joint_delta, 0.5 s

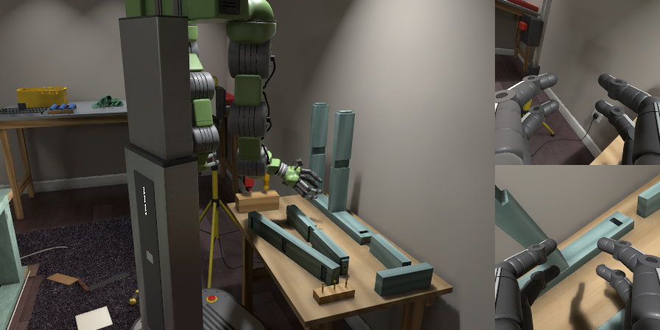R joints -42 -8 24 64 87 95 -1, 509 -110 172, 67 -58 -45, -73 -60 -32, 46, tips 18 -31 147, 18 31 147, -18 31 147, -18 -31 147. L joints 82 -51 27 82 -93 71 144, 317 376 213, 90 43 -6, 42 -84 33, 46, tips 18 31 147, 18 -31 146, -18 -31 146, -18 31 147. Torso joints 689. Base. Camera -623 -1039 743, 60 73 -31, 77 -64 1

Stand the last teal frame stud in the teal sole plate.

R558465551568647579464501i500501500m500500500 L500500500500500500500501i500500500m500500500r500500500 B500500500
